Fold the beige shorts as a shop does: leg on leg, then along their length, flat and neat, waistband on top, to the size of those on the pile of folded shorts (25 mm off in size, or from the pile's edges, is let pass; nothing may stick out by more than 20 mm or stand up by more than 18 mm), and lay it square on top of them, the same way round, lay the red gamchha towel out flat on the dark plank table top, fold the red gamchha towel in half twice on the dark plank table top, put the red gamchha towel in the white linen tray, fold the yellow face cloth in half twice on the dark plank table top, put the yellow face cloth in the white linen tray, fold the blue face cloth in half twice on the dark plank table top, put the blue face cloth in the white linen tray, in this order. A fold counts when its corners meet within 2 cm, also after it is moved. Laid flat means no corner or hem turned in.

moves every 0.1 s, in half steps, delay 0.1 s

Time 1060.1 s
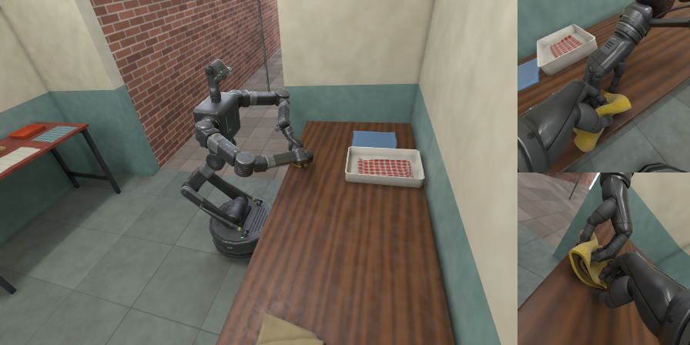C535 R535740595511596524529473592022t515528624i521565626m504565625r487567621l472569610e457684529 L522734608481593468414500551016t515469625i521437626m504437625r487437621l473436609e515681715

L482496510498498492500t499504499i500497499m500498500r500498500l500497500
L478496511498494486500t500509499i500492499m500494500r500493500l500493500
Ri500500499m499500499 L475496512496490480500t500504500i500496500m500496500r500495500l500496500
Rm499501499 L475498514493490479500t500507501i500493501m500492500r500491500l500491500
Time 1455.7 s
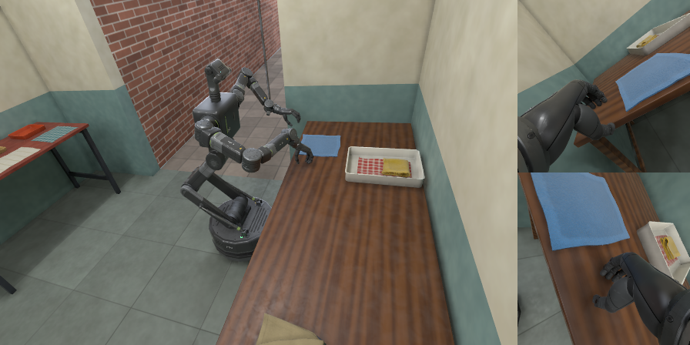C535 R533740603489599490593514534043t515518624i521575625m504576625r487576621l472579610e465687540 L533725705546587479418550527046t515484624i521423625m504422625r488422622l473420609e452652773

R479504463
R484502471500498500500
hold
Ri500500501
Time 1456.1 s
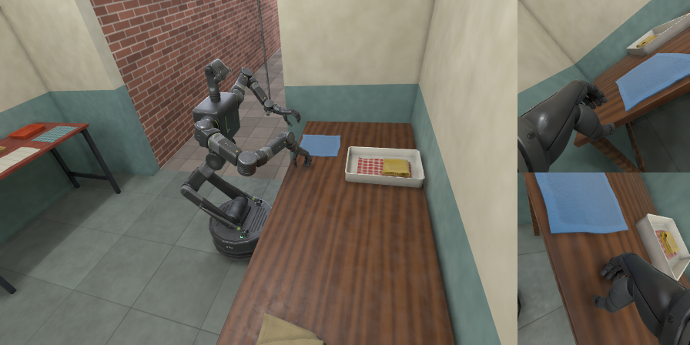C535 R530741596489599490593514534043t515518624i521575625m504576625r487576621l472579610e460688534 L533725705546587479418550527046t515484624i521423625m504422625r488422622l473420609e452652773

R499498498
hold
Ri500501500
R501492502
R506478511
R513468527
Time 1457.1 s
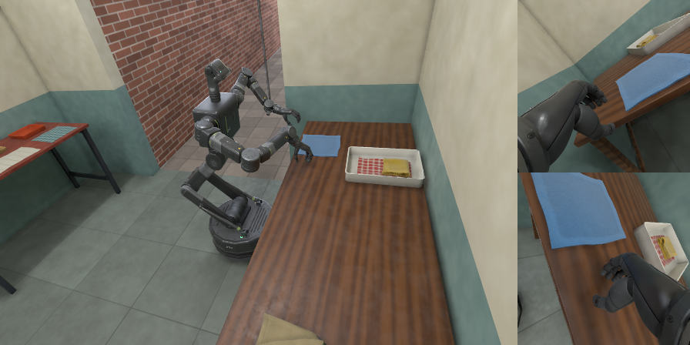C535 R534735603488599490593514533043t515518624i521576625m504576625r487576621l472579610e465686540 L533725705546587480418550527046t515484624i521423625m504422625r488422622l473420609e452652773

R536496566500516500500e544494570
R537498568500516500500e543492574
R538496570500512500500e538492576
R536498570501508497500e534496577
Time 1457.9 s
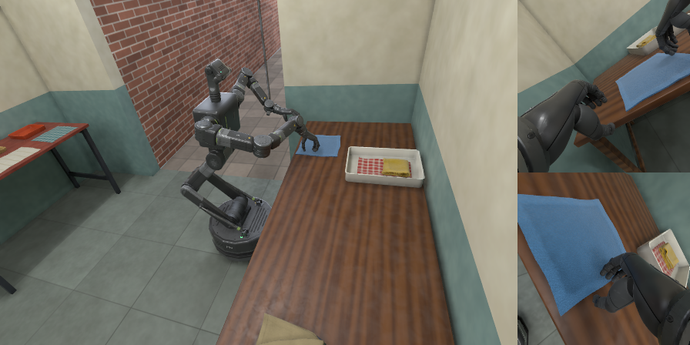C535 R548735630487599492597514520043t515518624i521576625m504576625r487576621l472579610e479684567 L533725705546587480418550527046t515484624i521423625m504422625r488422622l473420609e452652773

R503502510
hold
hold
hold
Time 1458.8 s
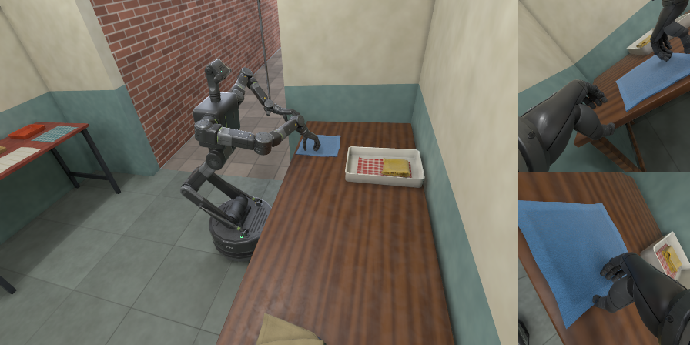C535 R549737633488599492597514520043t515518624i521576625m504576625r487576621l472579610e480683571 L533725705546587479418550527046t515484624i521423625m504422625r488422622l473420609e452652773

R500508500
R498508501
R497508499
R497508499
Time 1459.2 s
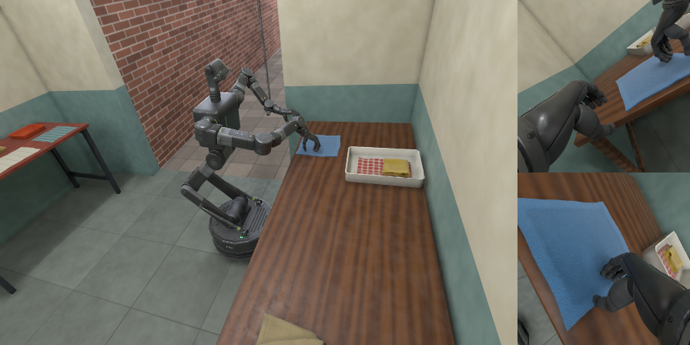C535 R550739633488599492597514520043t515518624i521576625m504576625r487576621l472579610e480684571 L533725705546587479418550527046t515484624i521423625m504422625r488422622l473420609e452652773

R499508498
R499508498
R497508499
R497508499
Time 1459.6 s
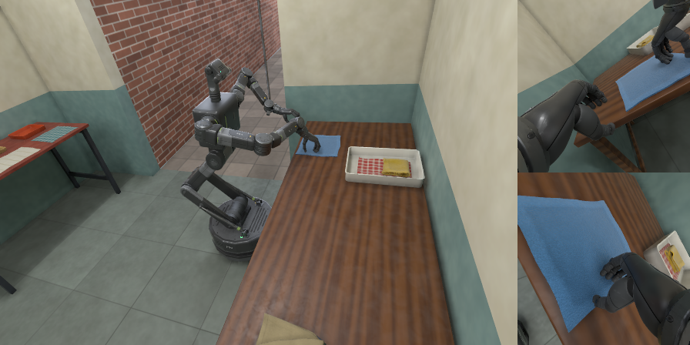C535 R550740634488599492597513520043t515518624i521575625m504575625r487576621l472579610e480685572 L533725705546587480418550527046t515484624i521423625m504422625r488422622l473420609e452652773

R499498498
hold
Rm500501500
hold
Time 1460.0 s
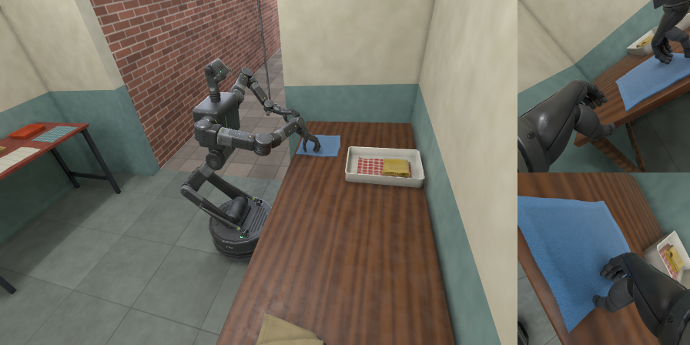C535 R550740634488599492597513520043t515518624i521575625m504575625r487576621l472579610e480685572 L533725705546587479418550527046t515484624i521423625m504422625r488422622l473420609e452652773

hold
Ri501502500
R496500495
R492500490
R488502483
R486502475
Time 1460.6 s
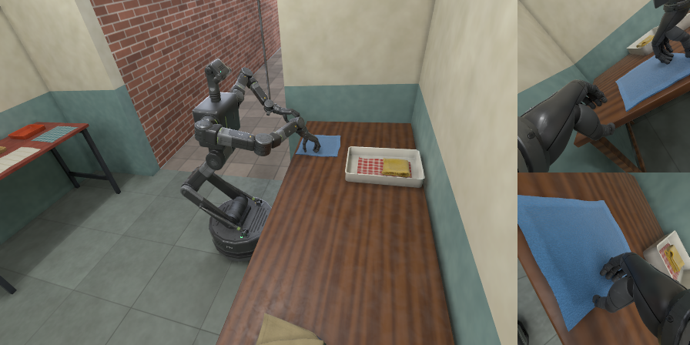C535 R549740633488599492597513520044t515518624i522576625m504576625r487576621l472579610e480685571 L533725705546587479418550527046t515484624i521423625m504422625r488422622l473420609e452652773

R484500470i499500501
R482500466
R482500466499500503500
R481502466
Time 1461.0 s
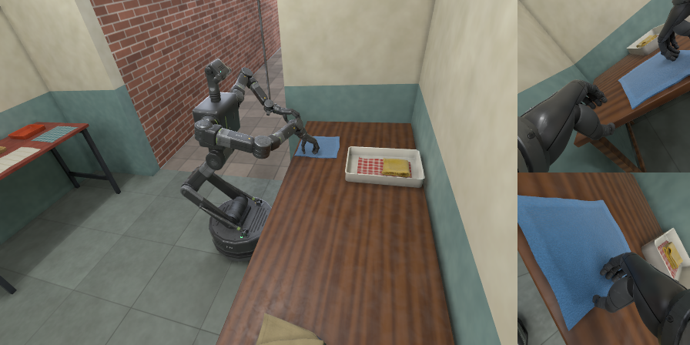C535 R547740628488599492597513520044t515518624i521577626m504576625r487576621l472579610e478686565 L533725705546587480418550527046t515484624i521423625m504422625r488422622l473420609e452652773

R481502466
R481500466i499499499
R482500466i499498499
R482500466
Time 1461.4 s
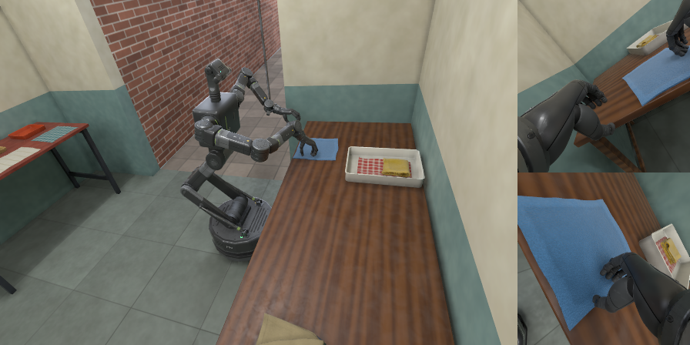C535 R543740622488599492597514521044t515518624i521577626m504576625r487576621l472579610e476686559 L533725705546587479418550527046t515484624i521423625m504422625r488422622l473420609e452652773

R481500468i500499500
R481500468
R483500468
R483500468i501499500
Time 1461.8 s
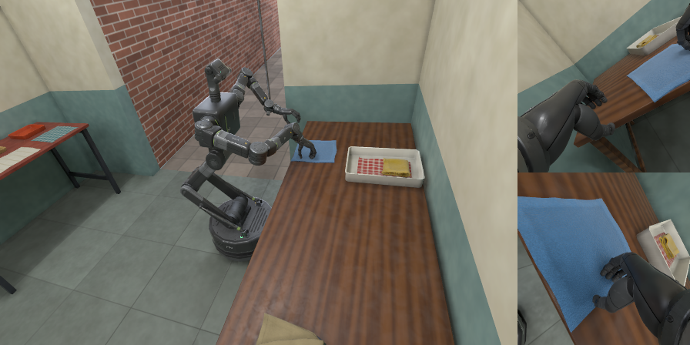C535 R540740616488599492597514520044t515518624i520576625m504576625r487576621l472579610e473687552 L533725705546587479418550527046t515484624i521423625m504422625r488422622l473420609e452652773

R483500468
R483500468
R484500470
R486500475
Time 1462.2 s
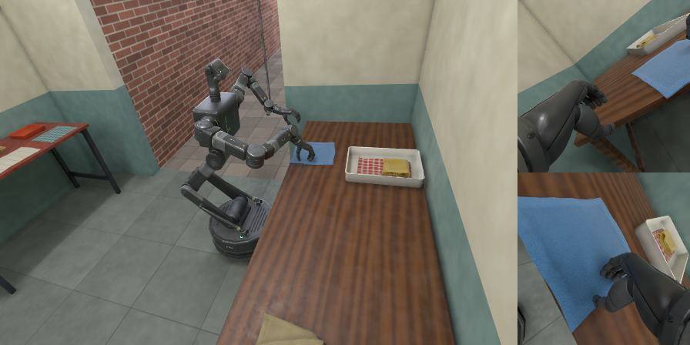C535 R537740610488599492597514520043t515518624i522575625m504576625r487576621l472579610e470687547 L533725705546587479418550527046t515484624i521423625m504422625r488422622l473420609e452652773

R490500482
hold
hold
Ri499500501
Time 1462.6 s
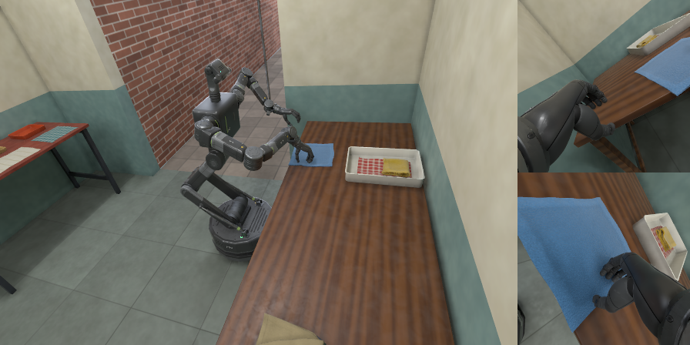C535 R535740607487599492597514520043t515518624i522575625m504576625r487576621l472579610e467687544 L533725705546587479418550527046t515484624i521423625m504422625r488422622l473420609e452652773

hold
hold
R496502493
R493502485i500501500
R489502478500502500500
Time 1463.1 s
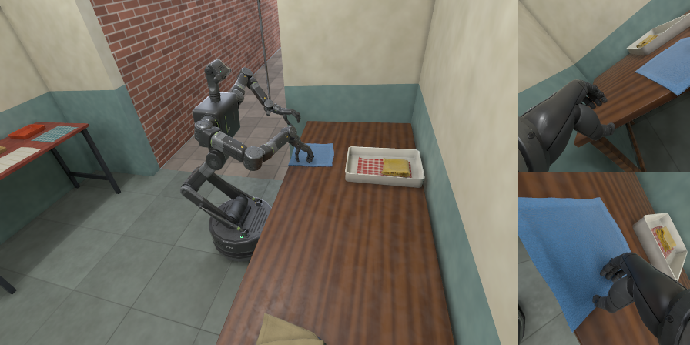C535 R535740606488599492597514521043t515518624i521575626m504576625r487576621l472579610e467687543 L533725705546587480418550527046t515484624i521423625m504422625r488422622l473420609e452652773

R484502471
R482502470500504500500
R483502468i500500499
R482502470501504502500
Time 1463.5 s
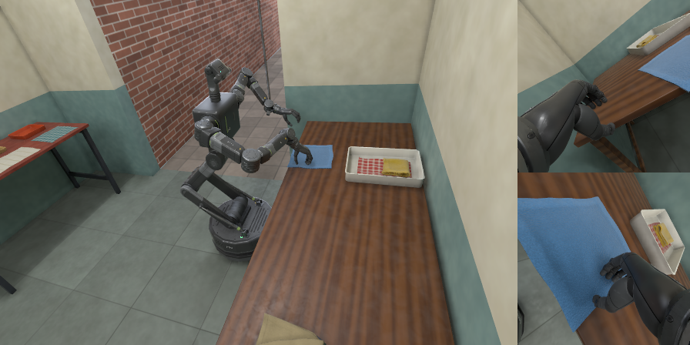C535 R532740602488599492597513519044t515518624i521576626m504576625r487576621l472579610e464687539 L533725705546587479418550527046t515484624i521423625m504422625r488422622l473420609e452652773

R483502468501504502500
R483500468
R483500468498504501500
R481502468498504501500
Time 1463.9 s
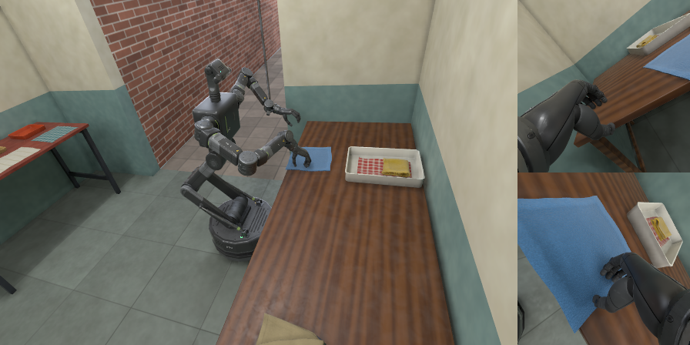C535 R529740596487599493598514517044t515518624i521576625m504576625r487576621l472579610e460688535 L533725705546587479418550527046t515484624i521423625m504422625r488422622l473420609e452652773

R482502470500504500500i499499500
R483500468500504500500
R483500468i500499501
R483500468501504502500m500499501
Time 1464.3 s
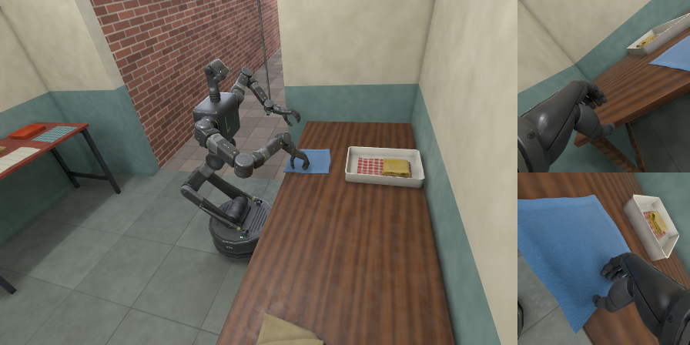C535 R526740590488599493598513514043t515518624i520576625m504576625r487576621l472579610e456688531 L533725705546587479418550527046t515484624i521423625m504422625r488422622l473420609e452652773

R484502470501504502500
R484502470
R484502470500504500500m500500499
R485502473
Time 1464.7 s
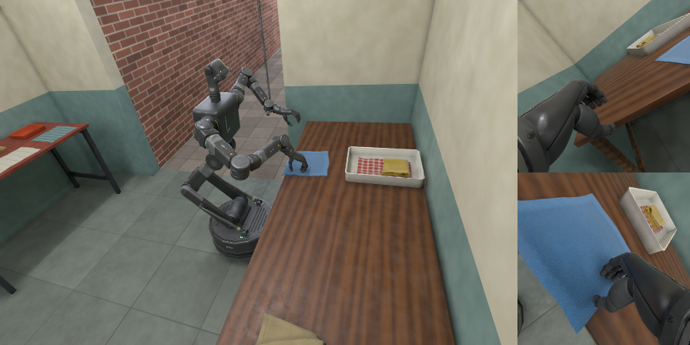C535 R523740584487599493598514512043t515518624i521575626m504575626r487576621l472579610e452687527 L533725705546587479418550527046t515484624i521423625m504422625r488422622l473420609e452652773

R489502478
R493502485i500501500
hold
hold
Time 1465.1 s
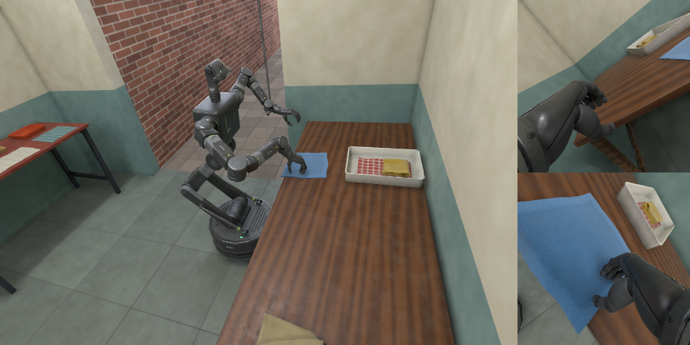C535 R521740581488599493599513511043t515518624i521575626m504576625r487576621l472579610e448687524 L533725705546587479418550527046t515484624i521423625m504422625r488422622l473420609e452652773

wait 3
L503498482503502503500
L508496466506502506500l500501500
Ri499501499 L515496443508504512500
L519496429511506515500i500501500m500501500
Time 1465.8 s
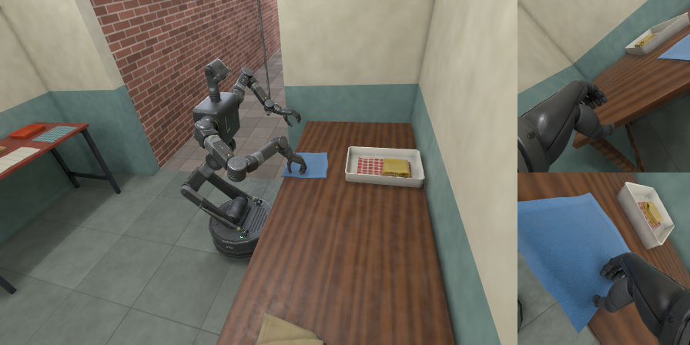C535 R521740581487599493599513511043t515518624i521576626m504576625r487576621l472579610e448687524 L533725702544588481417548529046t515484624i521423625m504422625r488422622l473420609e454653773

L520498420512508517500
L520498420512508517500
Ri500501501m500500501 L521498422512506517500
L520496420512506517500t500499500r500501500
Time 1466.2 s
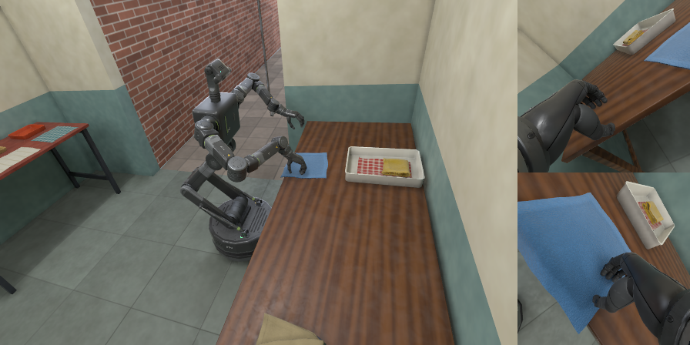C535 R521740581487599493598513511043t515518624i520576624m504576625r487576621l472579610e448687524 L537725688533593486414536535045t515484624i521423625m504423625r488422622l473420609e466664770

L519498418512508517500
L522498419512508517500
Ri501501500m500501500 L523500421511508515500
L524502419511508515500t500499500l500501500
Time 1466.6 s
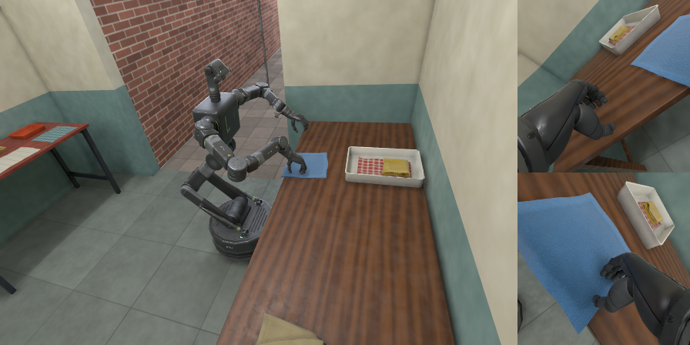C535 R521740581487599493598513511043t515518624i520575625m504575626r487576621l472579610e448687524 L541725673521597492412523542044t515483624i521423625m504423625r488423622l473420609e481679761

Ri501502501 L524506419512506517500e580536415
L524506420512506517500
L524506420511506515500
L523508421511508513500r500501500
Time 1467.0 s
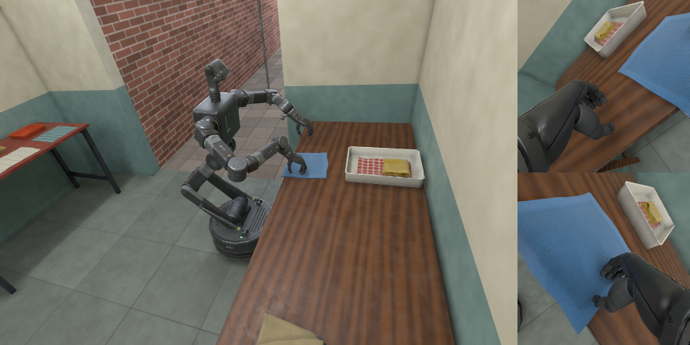C535 R521740581487599493599513511043t515518624i521575626m504576625r487576621l472579610e448687524 L546726657509600499412509547044t515482624i521423625m504423625r488423622l473421609e497687745

L523512421511506513500i500501500m500501500
Ri500503500 L521512424511506513500
L519514424508506512500
Rm500501500 L518516427508504510500
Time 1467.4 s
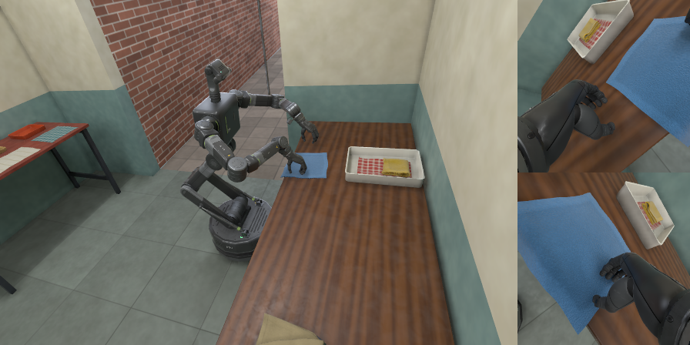C535 R521740581487599493599513511043t515518624i521575626m504576625r487576621l472579610e448687524 L550729642499600506414496551043t515482624i521424625m504424625r488424622l473421609e507691726

Ri499503500 L514522428505504509500
L513526431504502507500
Ri499503500 L509526444503502503500e512502439
Ri500503500 L506522460503502501500
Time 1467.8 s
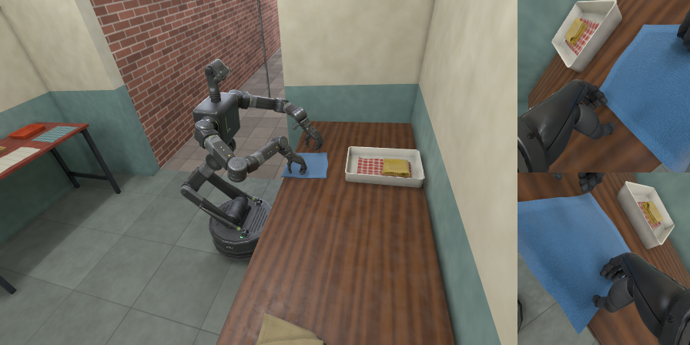C535 R521740581487599494599513511043t515518624i521575625m504576625r487576621l472579610e448687524 L553733628492599511416487554043t515482624i521424625m504424625r488424622l473421609e512692710

L502512480
hold
Ri500503501 L498498501
hold
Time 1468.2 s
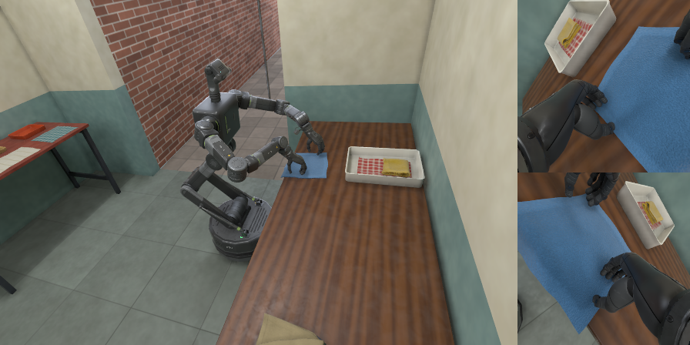C535 R521740581487599494599513511044t515518624i521576625m504576625r487576621l472579610e448687524 L554737622491599512417486554043t515482624i521424625m504424625r488424622l473421609e513692704

hold
hold
Rm500499500
L501498502
hold
Ri501503500
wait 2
L498500501
L498502501
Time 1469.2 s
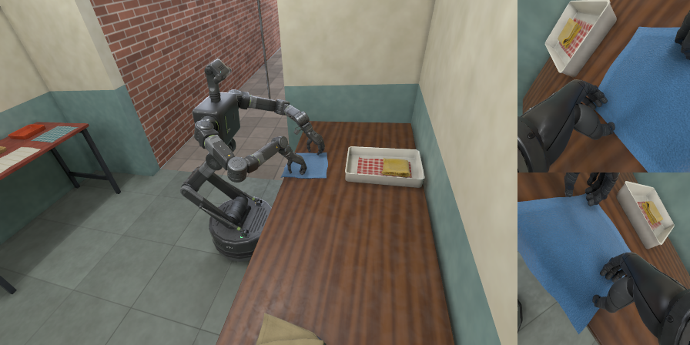C535 R521740580487599494599513511043t515518624i521576625m504576625r487576621l472579610e448687524 L554737622491599512417486554043t515482624i521424625m504424625r488424622l473421609e513692705

Ri500502501 L498504501
L498506501
L499508503
L497508503
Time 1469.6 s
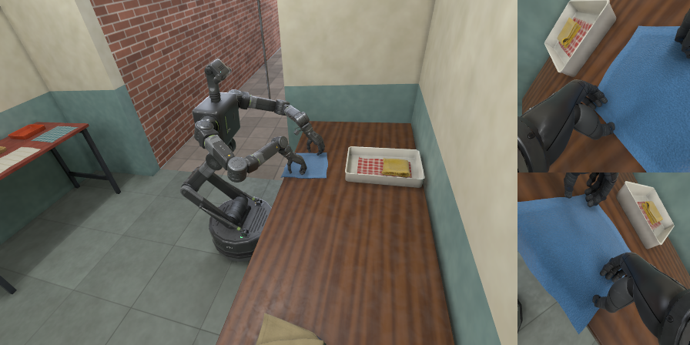C535 R521740580487599494599513511043t515518624i521576626m504576625r487576621l472579610e448687524 L554738622491599512417486554043t515482624i521424625m504424625r488424622l473421609e513693705

L499508503
Ri500503500 L498508501
L498508501
L498508501
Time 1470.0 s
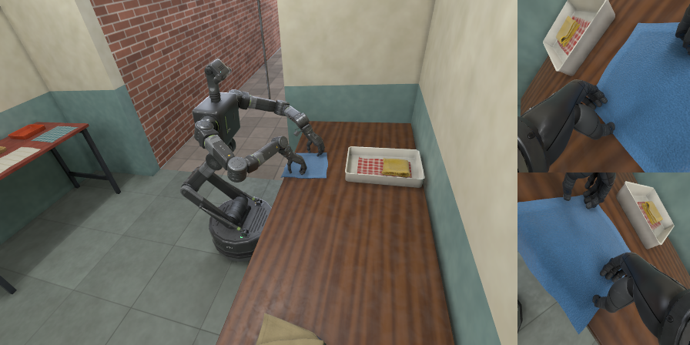C535 R521740580487599494599513511043t515518624i521575626m504575625r487576621l472579610e448687524 L554740623491599512417486554043t515482624i521424625m504424625r488424622l473421609e512694705

L498508501
R499502503 L496508501
R500498500500500500500 L498498501500500500500
L498498501501500502500
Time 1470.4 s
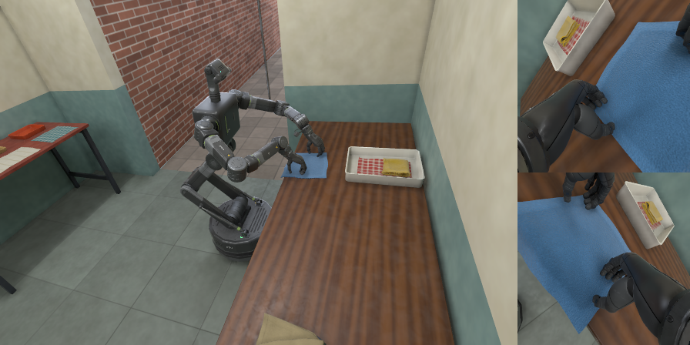C535 R521740580487599493599513511043t515518624i521576625m504576625r487576621l472579610e448687524 L554740622492599512417487554042t515482624i521425625m504425625r488424622l473421609e512694705

Lm500499500
Li501499500
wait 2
Li500499501
R499500503i500502500
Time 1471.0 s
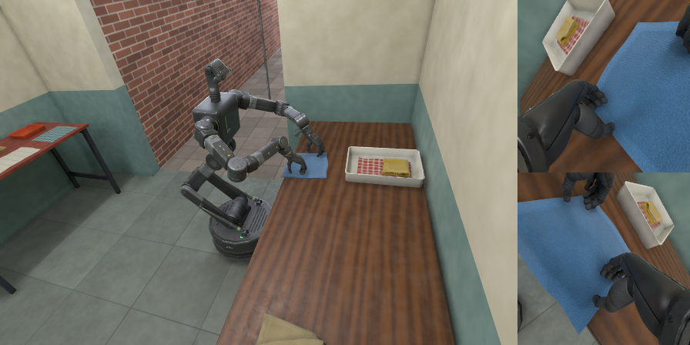C535 R521740580487599494599513511043t515518624i521576626m504575625r487576621l472579610e448687524 L554740622492599512417486554042t515482624i521425625m504424625r488424622l473421609e512694705

R499502503500502500500 L502500499501502502500i500498501m499499501
R499502503500504500500i500501500 L506502498501504502500
R499502503500506500500 L510502497500506500500m500499500
R499502504500506500500 L510504497500506500500i501497500
R501502504500508500500i501501500 L509504495500506500500
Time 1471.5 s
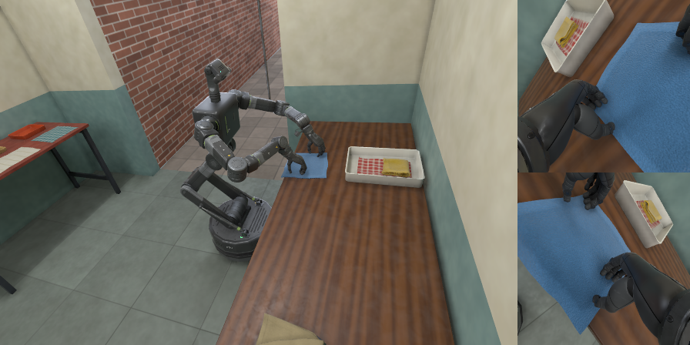C535 R521740581488599494599513509043t515518624i521576625m504576625r487576621l472579610e448687524 L555740622491599512418486556042t515482624i521426626m504425625r488424622l473421609e512694704

R501504504 L509502495500506500500
R499504504501506502500m500501500 L509502495500508500500i500495500
R499502504499506503500 L509504495501508502500m500499501
R499504504499508503500 L511504494503506501500i500495500
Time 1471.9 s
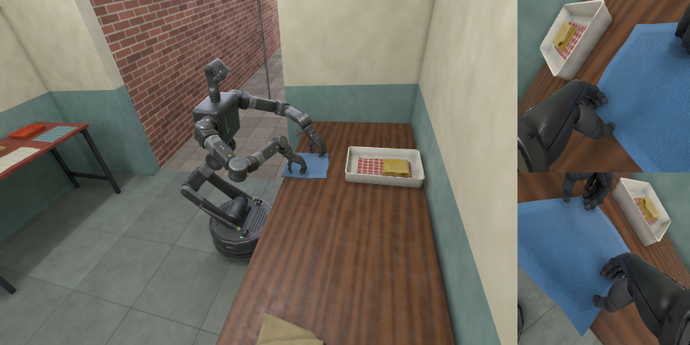C535 R522740581488599495599513504043t515518624i521575625m504575625r487576621l472579610e449688525 L557740621492599512421487560042t515482624i521426625m504424625r488424622l473421609e513694703

R499504503500506500500i500503500 L510502497502506499500
R499504503500504500500i500503501 L506502498i500495501m500498501
Ri500504501 L504504499500502500500i500495501
hold
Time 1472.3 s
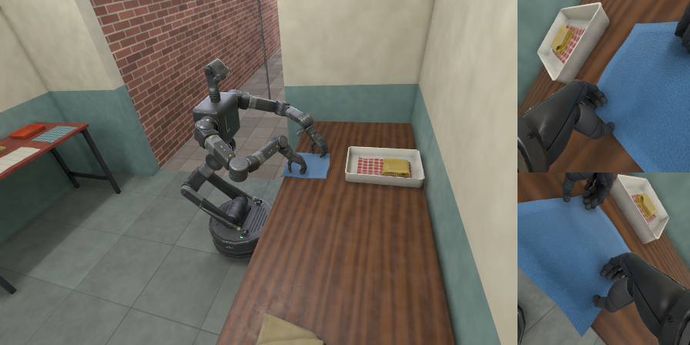C535 R522740582488599495599512500043t515518624i521574625m504575625r487576621l472579610e450688525 L559740620493599513423486563042t515482624i521425625m504425625r488424622l473421609e513693702

L501504502m500498500
Ri500505501
Lm500497500
R498496501m500501501 L499498503
R494480502i501506501 L497482503i500495501
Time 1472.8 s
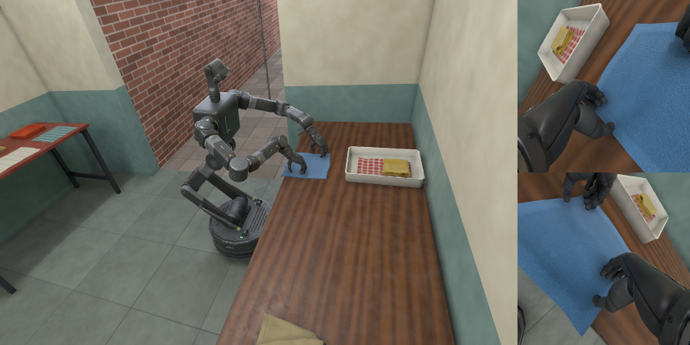C535 R522740582488599495599512500043t515518624i521575625m504576625r487576621l472579610e450688526 L559740620493599512423487563043t515482624i521424625m504424625r488424622l473421609e513693702

R492466502 L491466505
R487460504499500498500i500501500 L483458506499500498500i500498500m500501500
R481464506500502494500i500497499m500499499 L470462510496500495500i500503499m500502500
R475474506499502490500i499496499 L459472516494498489500i500504499
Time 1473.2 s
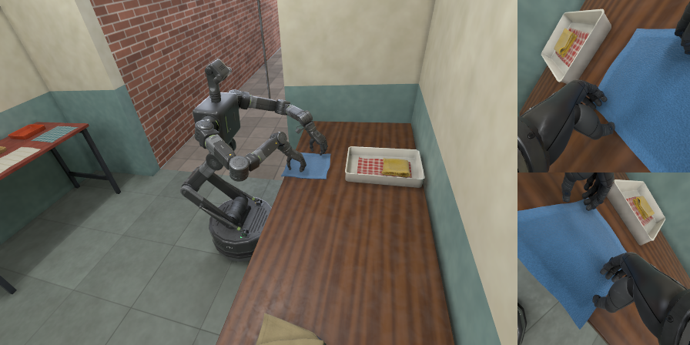C535 R521735582488599495599512500046t515518624i521579626m504577626r487576621l472579610e450686525 L557735620493599512423487563045t515482624i521420626m504423625r488424622l473421609e513692703

R472480505499502484500 L447480519491496486500r500499500
R472484505496504476500i500499500 L438486522487496481500
R470486504497504472500 L433488526484496476500
R468488504498504467500 L427490528482494472500
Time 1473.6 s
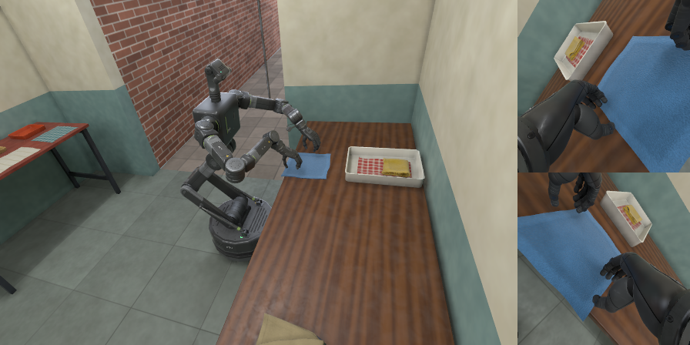C535 R516731583501600494600499497044t515518624i521576625m504576625r487576621l472579610e446686522 L547731624504600505421500562043t515482624i521424625m504424625r488423622l473421609e511693712

R468492504497506465500m500501500r500501500 L425492529482494470500t500501500m500499500e467524559
R468494504497506465500 L426494526480494471500e467524553
R468496504497506465500e466522492 L430496525480494471500e462530546
R468498504497504465500 L436498523482494472500e462534538
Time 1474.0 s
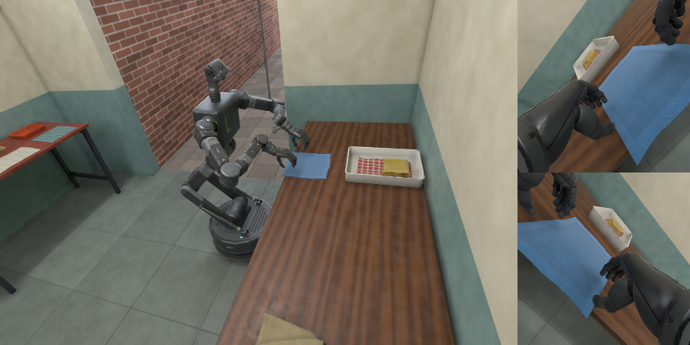C535 R511729583524597491597476494044t515518624i521576625m504576625r487577621l472579610e438691519 L534730629525597493421524556044t515483624i521424625m504423625r488423622l473421609e505698724

R470498506497504465500t500499500i500501500l500501500 L444498521482494472500i500499500l500499500
R470500504498506469500 L452500520483492474500
R470502504499506471500 L457502516484492476500
R468506504500506473500 L461504515484492478500
